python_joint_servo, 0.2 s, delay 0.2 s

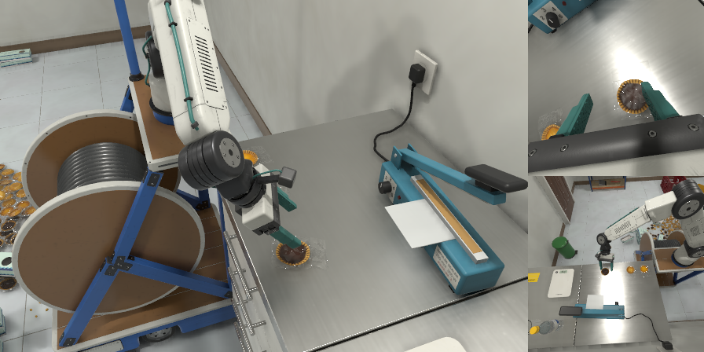R joints 93 35 92 44 60 -99, 332 -688 73, 60 -5 -80, -28 -95 -15, 74. Camera 105 -1235 686, 24 73 -64, 95 -32 -2
arm.servo_j([1.627, 0.612, 1.609, 0.765, 1.052, -1.731])
arm.gripper.move(0.074)

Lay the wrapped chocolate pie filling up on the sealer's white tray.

arm.servo_j([1.647, 0.582, 1.658, 0.740, 0.914, -1.818])
arm.gripper.move(0.085)
